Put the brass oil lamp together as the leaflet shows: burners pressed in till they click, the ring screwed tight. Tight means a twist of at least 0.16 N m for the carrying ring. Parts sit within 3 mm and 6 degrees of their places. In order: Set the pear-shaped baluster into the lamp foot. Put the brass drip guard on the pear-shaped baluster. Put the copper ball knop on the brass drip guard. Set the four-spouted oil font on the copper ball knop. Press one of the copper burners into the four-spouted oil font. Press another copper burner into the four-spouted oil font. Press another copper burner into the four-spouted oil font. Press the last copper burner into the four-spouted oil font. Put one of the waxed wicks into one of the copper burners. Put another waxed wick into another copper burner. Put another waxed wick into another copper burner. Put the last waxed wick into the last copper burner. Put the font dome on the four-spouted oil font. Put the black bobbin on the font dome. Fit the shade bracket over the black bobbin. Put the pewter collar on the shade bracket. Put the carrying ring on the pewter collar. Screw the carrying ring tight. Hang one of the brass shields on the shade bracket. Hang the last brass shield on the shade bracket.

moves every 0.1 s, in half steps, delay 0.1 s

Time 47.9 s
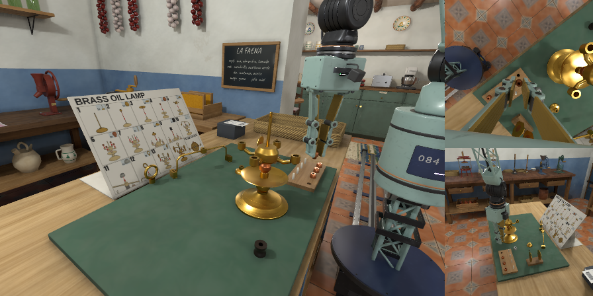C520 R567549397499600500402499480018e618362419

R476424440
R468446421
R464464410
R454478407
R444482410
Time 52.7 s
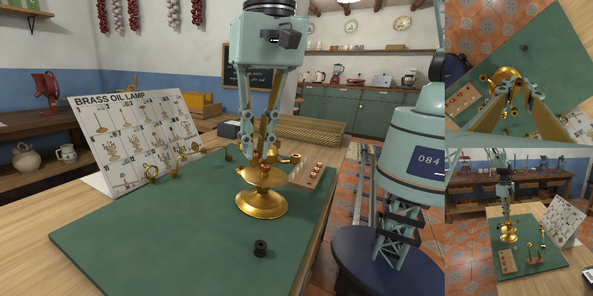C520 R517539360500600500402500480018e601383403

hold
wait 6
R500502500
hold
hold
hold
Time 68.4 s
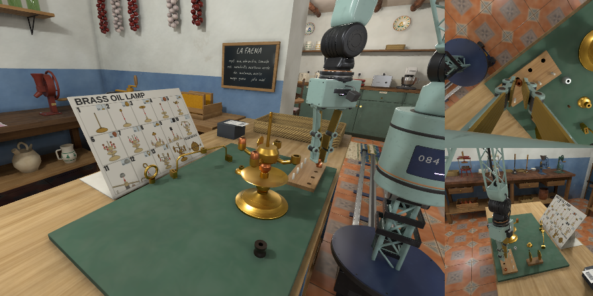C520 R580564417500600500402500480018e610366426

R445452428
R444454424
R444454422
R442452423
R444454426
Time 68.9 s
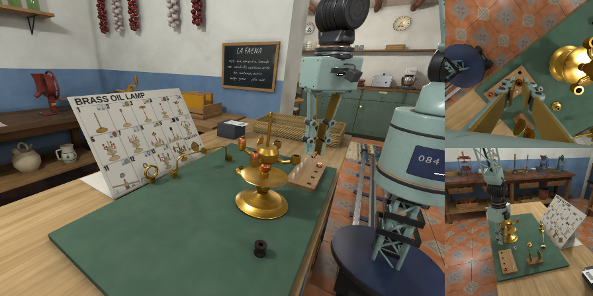C520 R566551398501600502402501480018e617363419

R444454426
R444454424
R444452424
R444454426
R447460430
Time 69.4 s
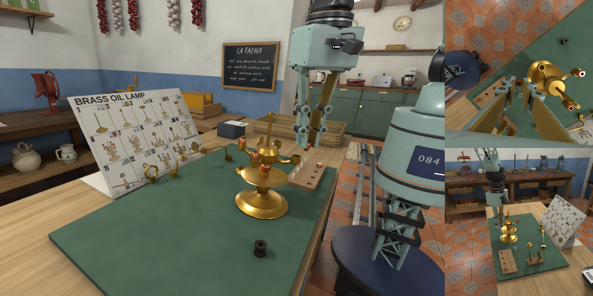C520 R551538378501600501402501480018e619364412

R454472439
R469496459
R486516482
R496522497
R500514502
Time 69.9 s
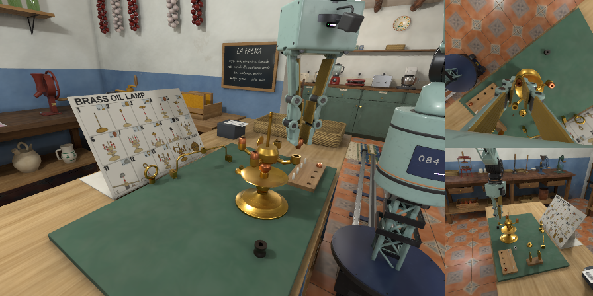C520 R542532365501600501402501480018e616368406

R500506502
hold
hold
hold
R500506500
R500510500
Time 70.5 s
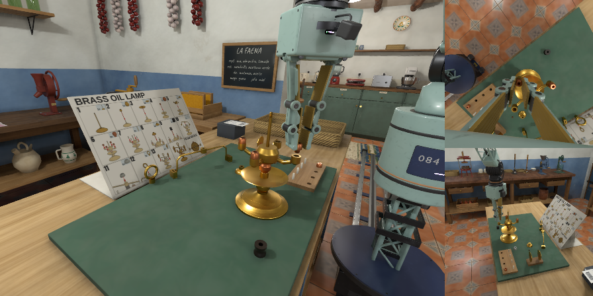C520 R542535365500600500402500480018e616368406

R500512500
R500510500
R500510500
R500510500
R500510500
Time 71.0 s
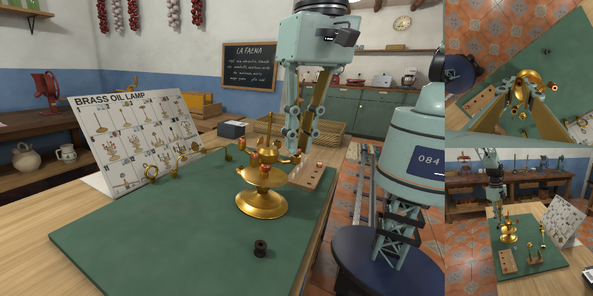C520 R542538365500600500402500480018e615370405

R500510500
R500510502
R500508502
R500508502
R500506500
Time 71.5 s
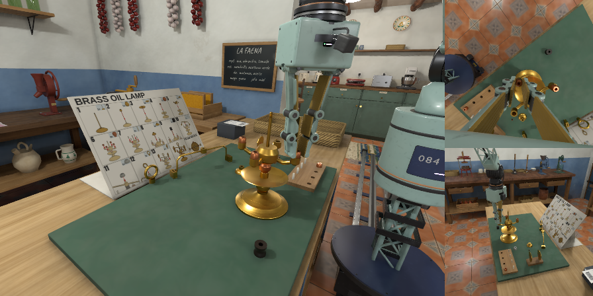C520 R542539365500600500402500480018e614371405

R500502500
R500498500
hold
R500498502
hold
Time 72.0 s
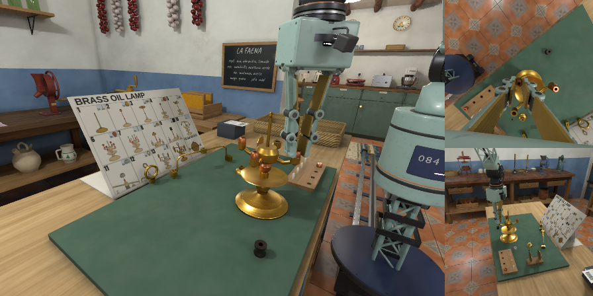C520 R541539365500600500402500480018e614371405

hold
hold
R500500500500500500515
R500500500500500500511
hold
hold
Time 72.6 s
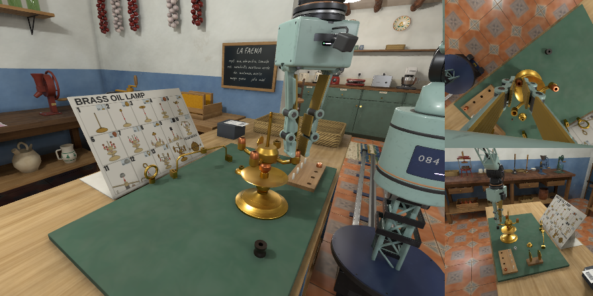C520 R541539365500600500402500480026e614370405

hold
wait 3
R500488500
R502474502
R512458516
R524454534
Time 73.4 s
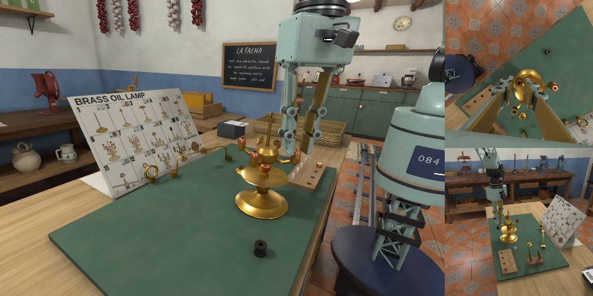C520 R542537365500600500402500480029e615369406

R541480556
R553516570
R558540577
R558542579502500498503
R556542578502500498503
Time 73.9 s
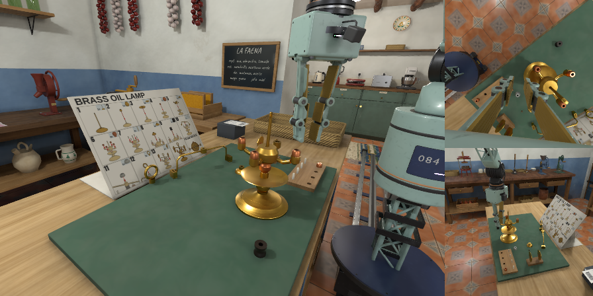C520 R552535380500600499402499480029e622361414

R556544576502500498503
R556542576
R558542577
R556542578
R556542578
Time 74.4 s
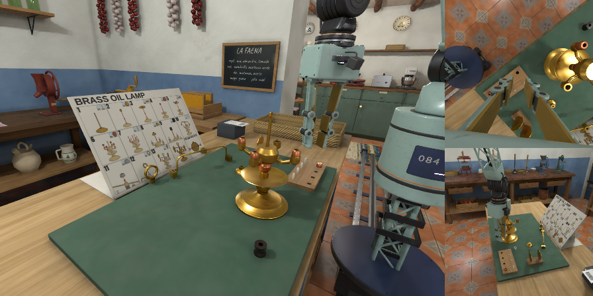C520 R567547401499600499402499480032e621359422

R556544576
R556544576
R556542574
R553542570
R539542552
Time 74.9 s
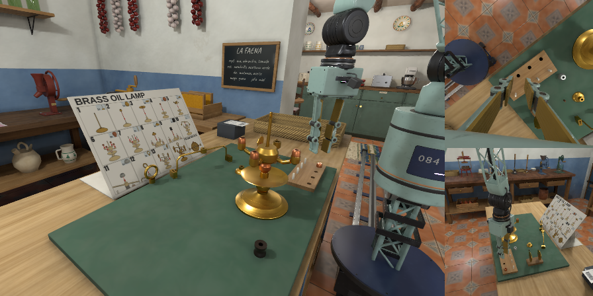C520 R582558421500600499402499480032e616361431

R524542532
R511530512
R504520503
R498508500
hold
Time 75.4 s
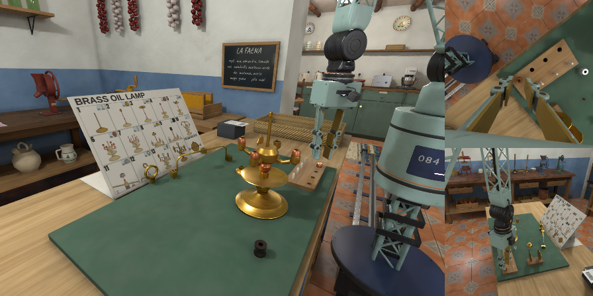C520 R588567429500600500402500480032e608366434

R500500500
hold
R500502500
R500508500
R500514500
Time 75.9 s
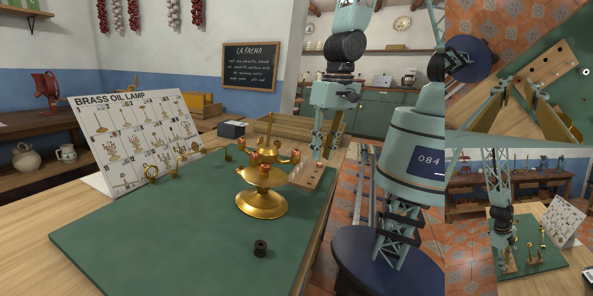C520 R588568429500600500402500480032e607367433

R500524500
R502530500
R500528500
R500520500
hold
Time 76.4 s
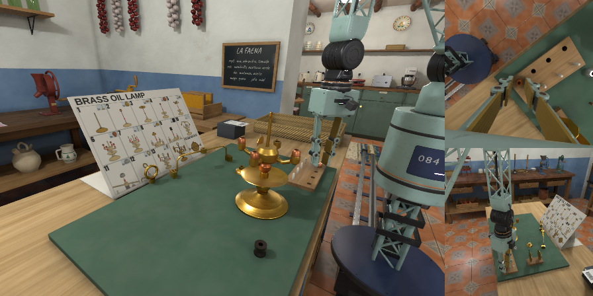C520 R588574429501600500402501480032e601372432

hold
hold
R500500500500500500477
hold
hold
